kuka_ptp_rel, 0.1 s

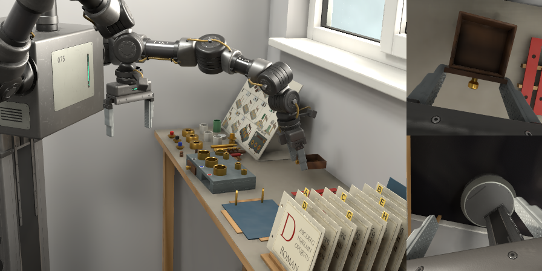R joints 143 16 -125 131 -44 28 -132, 381 -136 252, 0 0 -100, -45 -89 0, 110. L joints 93 11 -120 37 -65 9 -26, 749 298 68, 26 16 -95, 53 -85 0, 77. Torso joints 691. Base. Camera 1060 -1453 701, -32 90 -30, 94 35 3

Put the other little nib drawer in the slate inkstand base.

R: PTP_REL {A1 0.01, A2 0.05, A3 -0.02, A4 -0.01, A5 -0.01, A6 0.03, A7 -0.06}
L: PTP_REL {A1 2.06, A2 1.91, A3 1.82, A4 8.06, A5 -2.37, A6 -2.36, A7 5.01}
L: GRIP(66.8)
